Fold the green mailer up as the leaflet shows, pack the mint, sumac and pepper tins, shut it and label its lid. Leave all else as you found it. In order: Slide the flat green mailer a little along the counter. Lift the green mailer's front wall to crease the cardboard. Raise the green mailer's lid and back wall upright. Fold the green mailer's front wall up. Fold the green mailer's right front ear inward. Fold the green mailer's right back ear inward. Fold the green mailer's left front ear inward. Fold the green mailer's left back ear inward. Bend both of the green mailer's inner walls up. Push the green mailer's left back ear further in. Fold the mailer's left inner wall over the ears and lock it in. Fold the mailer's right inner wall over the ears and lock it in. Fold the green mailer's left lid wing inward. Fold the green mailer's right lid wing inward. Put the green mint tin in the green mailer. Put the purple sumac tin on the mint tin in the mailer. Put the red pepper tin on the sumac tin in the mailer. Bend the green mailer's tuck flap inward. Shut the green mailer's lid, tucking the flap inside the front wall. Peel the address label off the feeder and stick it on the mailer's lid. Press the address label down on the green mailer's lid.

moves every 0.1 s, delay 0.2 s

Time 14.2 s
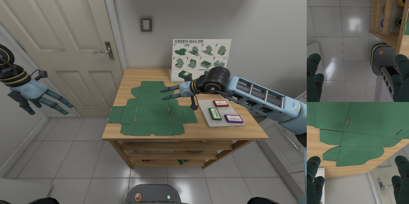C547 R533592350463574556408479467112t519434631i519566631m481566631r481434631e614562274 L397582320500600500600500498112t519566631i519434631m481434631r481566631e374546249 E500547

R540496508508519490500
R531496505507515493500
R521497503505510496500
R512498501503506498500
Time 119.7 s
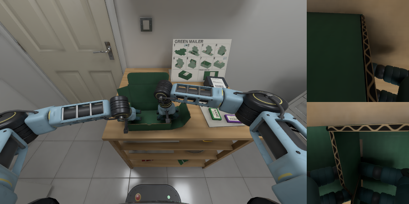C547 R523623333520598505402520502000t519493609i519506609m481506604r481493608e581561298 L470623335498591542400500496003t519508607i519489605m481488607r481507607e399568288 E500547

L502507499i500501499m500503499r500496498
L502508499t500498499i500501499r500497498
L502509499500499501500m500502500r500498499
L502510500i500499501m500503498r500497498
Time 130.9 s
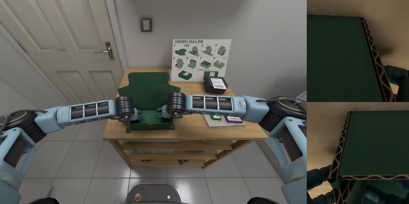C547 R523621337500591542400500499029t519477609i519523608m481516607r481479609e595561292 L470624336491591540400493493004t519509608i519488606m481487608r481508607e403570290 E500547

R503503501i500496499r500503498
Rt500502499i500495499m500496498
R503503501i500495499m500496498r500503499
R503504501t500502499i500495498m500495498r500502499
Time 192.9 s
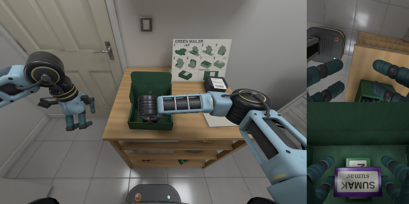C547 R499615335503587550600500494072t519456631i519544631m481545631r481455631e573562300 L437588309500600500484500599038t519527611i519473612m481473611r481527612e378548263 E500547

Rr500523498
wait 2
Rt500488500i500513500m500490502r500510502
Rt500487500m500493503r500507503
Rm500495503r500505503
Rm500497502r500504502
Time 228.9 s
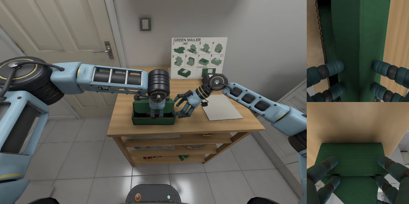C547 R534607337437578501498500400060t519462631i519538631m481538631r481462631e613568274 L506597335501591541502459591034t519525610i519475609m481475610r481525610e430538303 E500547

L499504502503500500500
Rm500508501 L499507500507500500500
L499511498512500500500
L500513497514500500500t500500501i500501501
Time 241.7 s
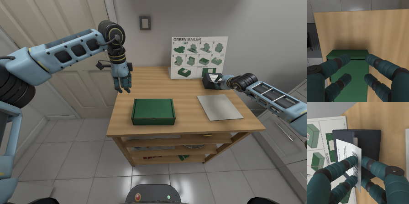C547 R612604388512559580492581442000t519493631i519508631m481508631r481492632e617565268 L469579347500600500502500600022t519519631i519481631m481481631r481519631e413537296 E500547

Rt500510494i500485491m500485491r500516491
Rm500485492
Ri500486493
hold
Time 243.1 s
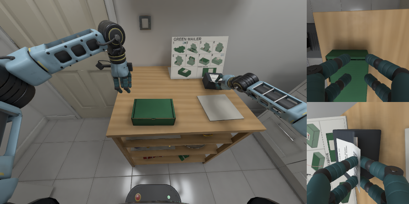C547 R611603386512559580492581442000t519494630i519506630m481505630r481494631e617564267 L469579347500600500502500600022t519519631i519481631m481481631r481519631e413537295 E500547

R498487495
R498487495
R498488495
hold
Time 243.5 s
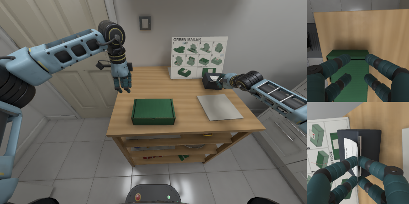C547 R611599385512559580492581442000t519494630i519506630m481505630r481494631e619563265 L469579347500600500502500600022t519519631i519481631m481481631r481519631e413537296 E500547

hold
hold
hold
hold
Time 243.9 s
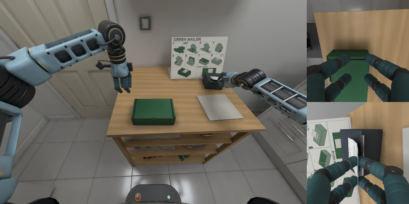C547 R611596384512559580492581442000t519494630i519506630m481505630r481494631e620562264 L469579347500600500502500600022t519519631i519481631m481481631r481519631e413537296 E500547

R500479500497500500500
R500460500493500501500
R499445501489500501500
R497443499488500501500
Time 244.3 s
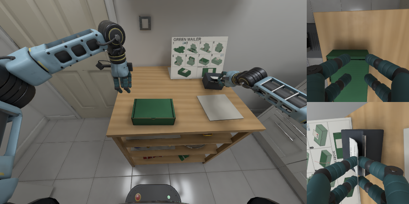C547 R611594384512560579491580441000t519494630i519506630m481505630r481494631e619562264 L469579347500600500502500600022t519519631i519481631m481481631r481519631e413537296 E500547

R488453491490498501500
R479467480494496501500i500488494m500488494r500515492
R469481469497494500500
R464490462499493500500
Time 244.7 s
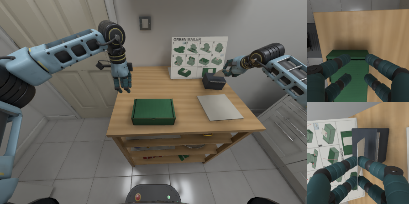C547 R610577383510569572491572431000t519494630i519506630m481505630r481494631e617556269 L469579347500600500502500600022t519519631i519481631m481481631r481519631e413537296 E500547

R460496458499492500500
R458499457499492500500
R457500457499492500500
R457500456499492500500
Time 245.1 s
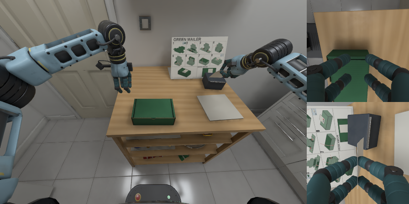C547 R598574372505570571496571430000t519494630i519506630m481505630r481494631e620555264 L469579347500600500502500600022t519519631i519481631m481481631r481519631e413537296 E500547

R457500456499492501500
R458500456499492501500
R458500456499491501500
R457500456500491500500
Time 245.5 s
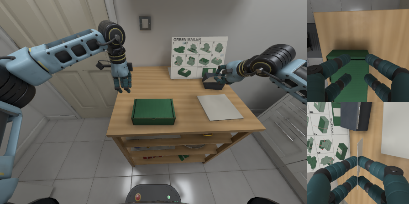C547 R584573358499570571502571430000t519494630i519506630m481505630r481494631e623554257 L469579347500600500502500600022t519519631i519481631m481481631r481519631e413537296 E500547

R457500457500492500500
R455501459499493500500e502495498
R451501468499497501500
R445502478499501501500
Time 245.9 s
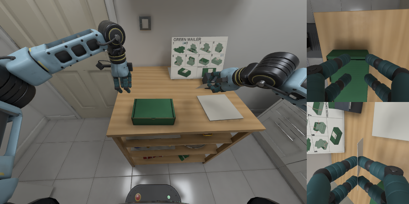C547 R570573345493570571509571430000t519494630i519506630m481505630r481494631e625553252 L469579347500600500502500600022t519519631i519481631m481481631r481519631e413537297 E500547

R441502486500505501500
R440502490500507500500e469504561
R439501491500507500500e460501563
R440501491500507500500e453499561
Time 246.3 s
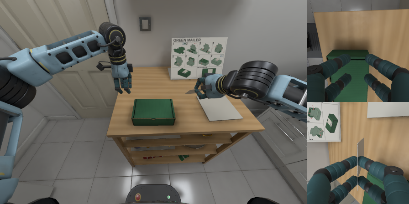C547 R553575338493571570507571430000t519494630i519506630m481505630r481494631e622554261 L469580348500600500502500600022t519519631i519481631m481481631r481519631e413537297 E500547

R440501490501507501500e449498556
R440502491502507500500
R440503492504505500500
R440505494507502500500e444494537
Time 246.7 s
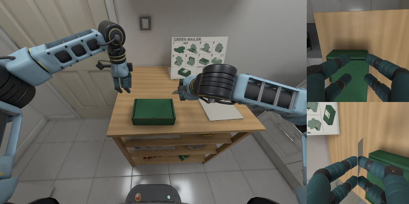C547 R533575336499571571501571429000t519494630i519506630m481505630r481494631e609554281 L469579347500600500502500600022t519519631i519481631m481481631r481519631e413537296 E500547

R440506495509500501500e445487529
R444506496510500501500e449477522
R460505496e463482514
Re480488506
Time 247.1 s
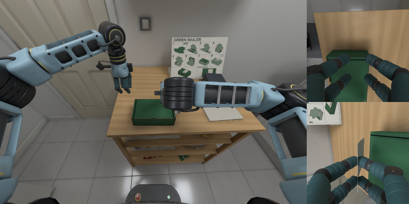C547 R514577335502565576499576435000t519494630i519506630m481505630r481494631e590553294 L469580347500600500502500600022t519519631i519481631m481481631r481519631e413537296 E500547

hold
R499500499501499500500
hold
hold
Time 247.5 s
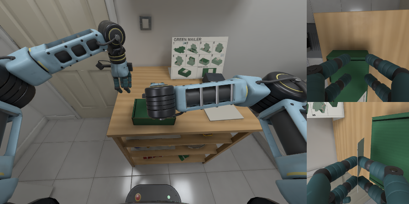C547 R506577335502562579499579438000t519494630i519506630m481505630r481494631e581547298 L469579347500600500502500600022t519519631i519481631m481481631r481519631e413537296 E500547

hold
hold
R501500499r500516491
R502500499
hold
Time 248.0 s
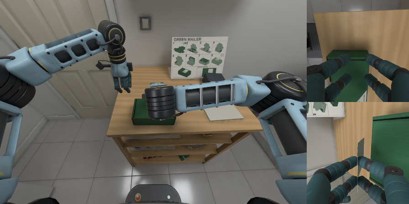C547 R506577335502561579499579439000t519494630i519506630m481505630r481494631e581546298 L469579347500600500502500600022t519519631i519481631m481481631r481519631e413537296 E500547

hold
R501500499
hold
hold
R501504499
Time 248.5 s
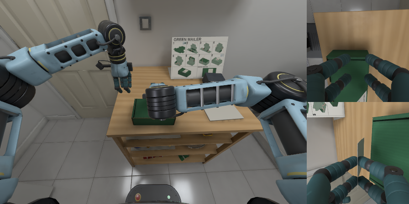C547 R507577335502561579499579439000t519494630i519506630m481505630r481494630e581546298 L469579347500600500502500600022t519519631i519481631m481481631r481519631e413537296 E500547

R500508499
R500512499
R500513498
R501513498
R501513498
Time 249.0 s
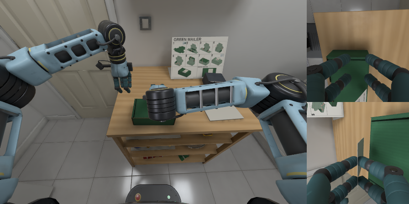C547 R507580335502561579499579439000t519494630i519506630m481505630r481494630e581547298 L469579347500600500502500600022t519519631i519481631m481481631r481519631e413537296 E500547

R501511498
R500509499
R500507499
R500506499
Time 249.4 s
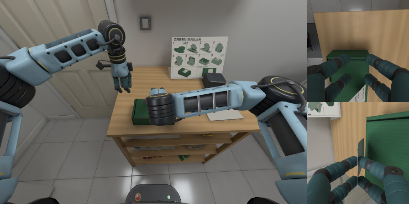C547 R507584335502561579499579439000t519494630i519506630m481505630r481494630e582550298 L469579347500600500502500600022t519519631i519481631m481481631r481519631e413537296 E500547

R500506498
R500506498
R500508495501500500500e499501501
R500511493502500501500e498499500
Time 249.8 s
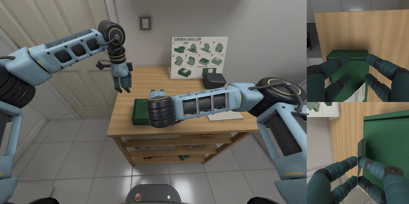C547 R507586335502561579499579439000t519494630i519506630m481505630r481494630e581551298 L469579347500600500502500600022t519519631i519481631m481481631r481519631e413537296 E500547

R500513490503500500500e497496501 Le501499500
R501514489503500500500e497495501 L503501499
R501513489504500500500e494495501 L516504499
R501514490504500500500e493496501 L531509498
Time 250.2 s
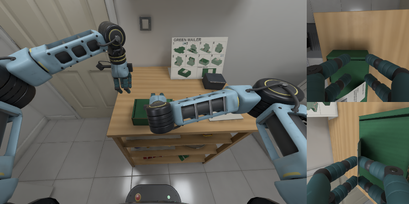C547 R506590333502560580499580440000t519494630i519506630m481505630r481494630e581551299 L469579347500600500502500600022t519519631i519481631m481481631r481519631e413537296 E500547

R501514491504500500500e493497502 L543513498e531503513
R501515491504500500500e492497502 L549514498e536502514
R500515491504500500500e491497502 L550514498e538502513
R500516491504500500500e490498502 L549515498e538505511
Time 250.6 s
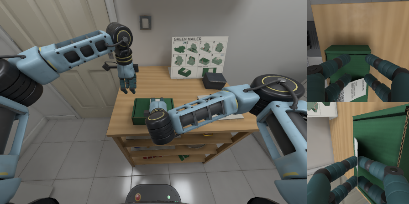C547 R507594330502556583499583444000t519494630i519506630m481505630r481494630e579549299 L477581347500600500502500600022t519519631i519481631m481481631r481519631e419537299 E500547

R500515492504500500500e489498502 L548518497e538507509
R500515493504500500500e488499502 L545522496
R500511495e493498502 L543527496500500499500
L539529496
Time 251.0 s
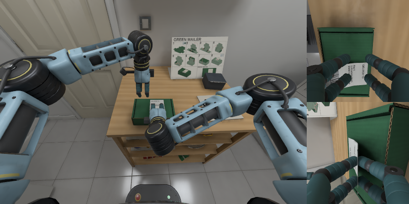C547 R506600328502552586499586448000t519494630i519506630m481505630r481494630e575548300 L493587347499600500502500600022t519519631i519481631m481481631r481519631e431538302 E500547

L527527496
R500500498 L515522497
L505518498
L501515499
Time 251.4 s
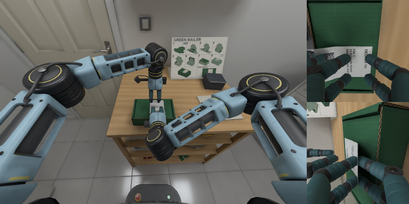C547 R506603327502550587499587450000t519494630i519506630m481505630r481494630e573549300 L505596345500600499502501600022t519519631i519481631m481481631r481519631e441542303 E500547

L500513499
L500511499
L499509499
L499508498
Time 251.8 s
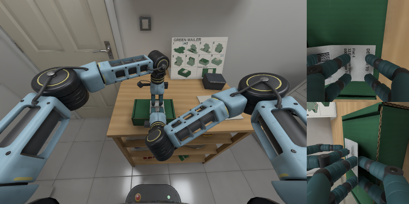C547 R506603327502550587499587450000t519494630i519506630m481505630r481494630e573549300 L507602345500600500502500600022t519519631i519481631m481481631r481519631e442545304 E500547

L499506498
R500499498 Lm500499500
hold
hold
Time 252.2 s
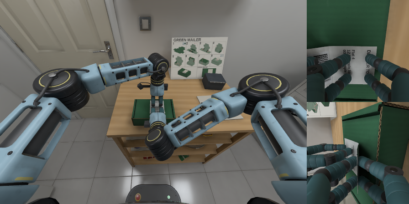C547 R506603327502550587499587450000t519494630i519506630m481506630r481494630e573549301 L507604345500600500502500600022t519519631i519481631m481482631r481519631e442546304 E500547

Rt500504498i500494497m500494497r500508496
Rt500501500i500501500m500501500r500501500
Rt500498500i500502500m500502500r500498500
Rt500496500i500504500m500504500r500496500 Lm500499501
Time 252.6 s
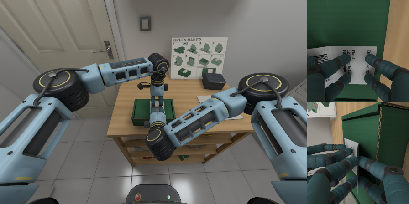C547 R506603327502550587499587450000t519494630i519506630m481506630r481494630e573549301 L507604345500600500502500600022t519519631i519481631m481481631r481519631e442546304 E500547

Rt500493500i500506500m500506500r500492500 Lt500501500
Rt500493500i500508500m500507500 Lm500499501
Rt500496501i500508501m500507500
Ri500509501m500506500 Lt500501501m500498501
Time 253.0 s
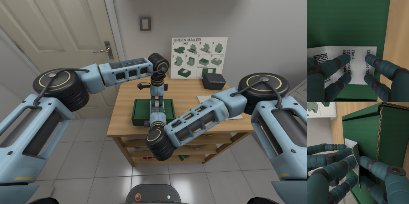C547 R506603327502550587499587450003t519490630i519509630m481510631r481490631e573549301 L507604346500600500502500600022t519519631i519481631m481481631r481519631e442546304 E500547

R500500499i500509502
R500498499t500499500i500510502m500500501e498495499
R500497499i500510503e496491499
R500496500i500510503m500498500e497487499
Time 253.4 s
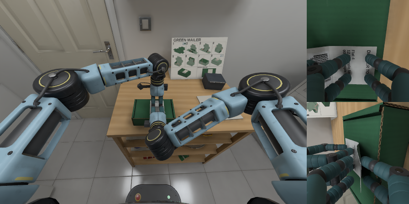C547 R506603327502550587499587450009t519486631i519511629m481517631r481486631e573548301 L507604346500600500502500600022t519519631i519481631m481481631r481519631e442546304 E500547

R500496498e495487499 Li500500501
R500496494501500500500e492488499 Lr500501501
R500497489502500500500e491491500
R500498486i500502500 Lt500502501
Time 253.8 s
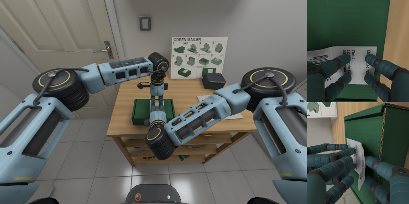C547 R506601327502550587499587450017t519485631i519518632m481516631r481486631e572544301 L507603346500600500502500600022t519519631i519481631m481481631r481519631e442546304 E500547

R500498483502500500500i500500499 Lr500502500
R500498481i500499499 Lm500499500
R500493482497501500500i500498499 Li500503499
R500484485489501500500i500496498 Lr500502500
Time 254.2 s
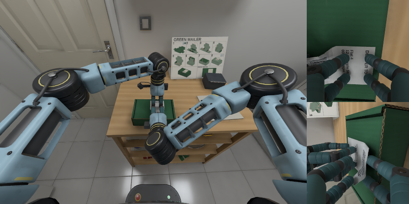C547 R506600324501548588499588452020t519485631i519521633m481515631r481486631e570542300 L507603345500600499502501600023t519518631i519479632m481479632r481518631e442546304 E500547

R510476492483499499500i500495498 Lt500504501i500504499m500502500r500500501
R528474501480496498500i500493497 Lm500504500r500500501
R544474509480493498500i500491496 L500501500m500506500r500499500
R554475513480491498500i500491497m500499500 L500494499t500499500m500506500
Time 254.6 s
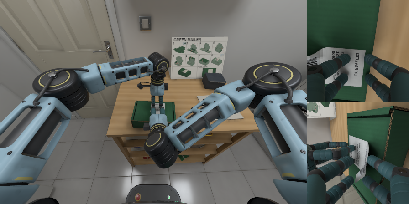C547 R507597320501555584499584445022t519485631i519522633m481515631r481485631e573541300 L507603345501600499502501600020t519517631i519481631m481476632r481520631e442546304 E500547

R558476516480490499500i500497499m500495499 L500489496t500498499m500505499
R558476517481490499500i500500501e574499441 L499488491i500499500
R558479516483492499500m500496499e559503443 L499490485m500501500
R559484514487495499500e546509448 L498494481m500499500
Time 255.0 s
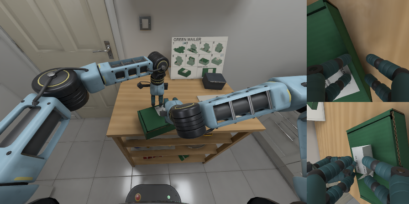C547 R522590323496573568507569427013t519485631i519514630m481517632r481485631e599537287 L507602345500600499502501600021t519520632i519482631m481482631r481519631e442545304 E500547

R560489514490497499500m500498499e537512452 L499497478
R561492513492499498500 L499499477
R561494513493500498500 L499501480m500499500
R561494512493501498500 L499504486
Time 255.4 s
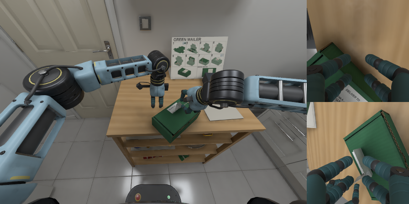C547 R541584328491583555513555418014t519485631i519515631m481515631r481485631e617539269 L506599340500600500502500600021t519519631i519481631m481482631r481519631e438543304 E500547

R550495510494501498500 L499507492
R531497506m500501500 L499509495
R514498502 L499510497
L498510497
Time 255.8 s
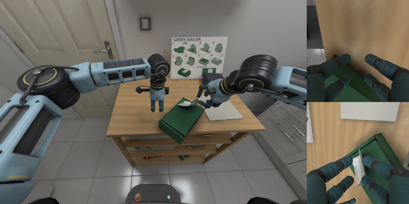C547 R561583332492587548513548414014t519485631i519515631m481513630r481485631e623544257 L506601335500600500502500600022t519519631i519481631m481481631r481519631e436543304 E500547

R500499499500500500500 L499508497
Rm500501500 L499505497
L499491498
Rm500501501 L499471499
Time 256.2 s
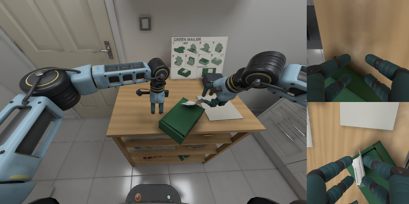C547 R565582332493588546514547413014t519485631i519515631m481514631r481485631e624544255 L506604334500600500502500600022t519519631i519481631m481481631r481519631e436545304 E500547

L491458498
L478459496
L462467494
L449475493
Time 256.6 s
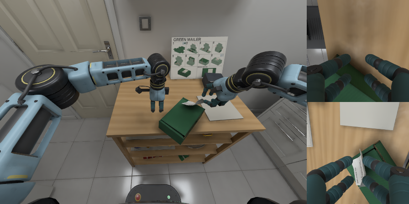C547 R565583333492588546513547413014t519485631i519515631m481515631r481485631e623544255 L506597334500600500502500600022t519519631i519481631m481481631r481519631e435542303 E500547

L441481492
L438484492
L438485492
L438485491
